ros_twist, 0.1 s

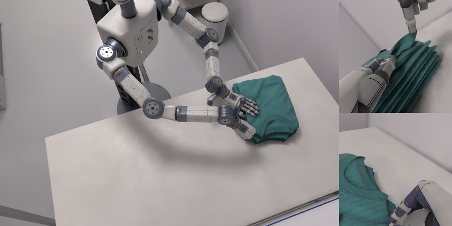R 800 -79 99, 7 42 -91, 99 -16 0, 0, tips 16 37 126, 17 50 125, 6 45 63, -10 43 56, -22 41 51. L 713 25 20, 44 2 -90, -90 -4 -44, 30, tips 55 -104 74, 27 -144 96, 5 -154 102, -18 -145 97, -40 -123 85. Base. Camera 810 -722 1333, -29 37 -89, 83 56 -4

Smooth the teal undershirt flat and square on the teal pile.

right_twist: {linear: {x: 0.000, y: 0.000, z: 0.000}, angular: {x: 0.00, y: 0.00, z: 0.00}}
right_gripper: {position: 0.000}
right_thumb: {thumb_x: 0.000, thumb_y: 0.000, thumb_z: 0.000}
right_index: {index_x: 0.000, index_y: 0.000, index_z: 0.000}
right_middle: {middle_x: 0.000, middle_y: 0.000, middle_z: 0.000}
right_ring: {ring_x: 0.000, ring_y: 0.000, ring_z: 0.000}
right_little: {little_x: 0.000, little_y: 0.000, little_z: 0.000}
left_twist: {linear: {x: 0.000, y: -0.001, z: -0.021}, angular: {x: 0.00, y: 0.00, z: 0.00}}
left_gripper: {position: 0.029}
left_thumb: {thumb_x: 0.000, thumb_y: 0.000, thumb_z: 0.000}
left_index: {index_x: 0.000, index_y: 0.000, index_z: 0.000}
left_middle: {middle_x: 0.000, middle_y: 0.000, middle_z: 0.000}
left_ring: {ring_x: 0.000, ring_y: 0.000, ring_z: 0.000}
left_little: {little_x: 0.000, little_y: 0.000, little_z: 0.000}
cmd_vel: {linear: {x: 0.000, y: 0.000}, angular: {z: 0.00}}
